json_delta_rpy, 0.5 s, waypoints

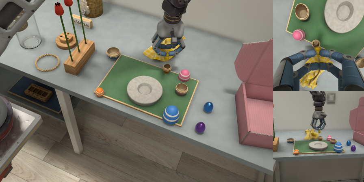R 827 -378 94, 0 1 -100, -47 88 0, 6, tips 18 -12 131, 18 10 131, -18 6 129, -18 -6 129. Base. Camera 96 -550 767, 59 23 -78, 41 -91 4

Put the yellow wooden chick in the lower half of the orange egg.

{"arm": {"position": {"x": 1.3, "y": -7.3, "z": -6.0}, "rotation": {"roll": -0.3, "pitch": -0.2, "yaw": 1.7}, "grip": 0.00, "thumb": {"thumb_x": 0.0, "thumb_y": 4.4, "thumb_z": -2.3}, "index": {"index_x": 0.0, "index_y": -7.1, "index_z": -3.7}, "middle": {"middle_x": 0.0, "middle_y": -3.0, "middle_z": -1.5}, "ring": {"ring_x": 0.0, "ring_y": 3.0, "ring_z": -1.5}}, "base": {"forward": 0.0, "left": 0.2, "turn_left": 0.0}}
